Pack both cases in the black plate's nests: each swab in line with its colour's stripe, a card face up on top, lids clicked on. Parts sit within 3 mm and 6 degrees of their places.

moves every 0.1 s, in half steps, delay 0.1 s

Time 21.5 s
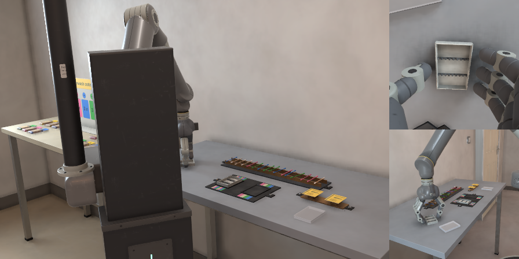C514 R481639677500600501491499600067t500453676i530544678m500544678r470544678e455497615

hold
hold
Rt500504500i500496501m500496501r500496501
Rt500505500
Ri500495500m500495500r500495500
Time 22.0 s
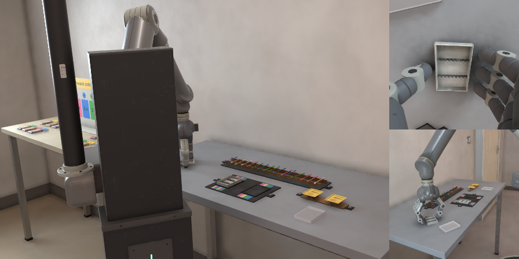C514 R481640677500600501491499600066t500454676i530543678m500543678r470543678e455497615

Rt500505500i500495500m500495500r500495500
Rt500505500i500494500m500494500r500495500
Rt500505500i500495500m500495500r500495500
Rt500505500i500495500m500494500r500495500
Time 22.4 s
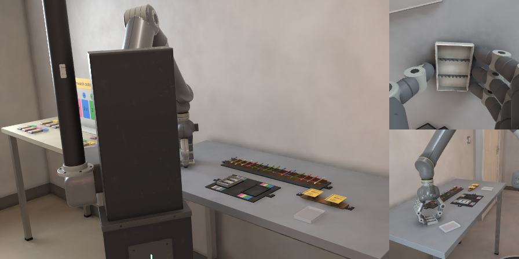C514 R482640677500600501491499600056t500458676i530537678m500537678r470537678e455497615

Rt500505500i500495500m500494500r500495500
Rt500501500i500495500m500499500r500495500
Rt500503499i500499499m500499499r500499499
hold
Rt500504499
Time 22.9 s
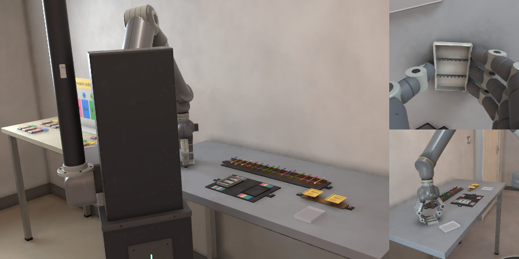C514 R482640677500600501491499600051t500459676i530532678m500533678r470533678e455497615

hold
Ri500499500r500499500
hold
R500498500
R500482500
R503462496
R512452485500496500500
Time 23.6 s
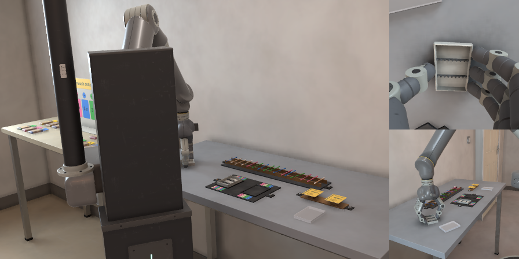C514 R481638677500600501491499600051t500459676i530534678m500533678r470534678e455496615

R526456467500492500500
R539466449500488500500
R547478438500484500500
R554488430498484501500
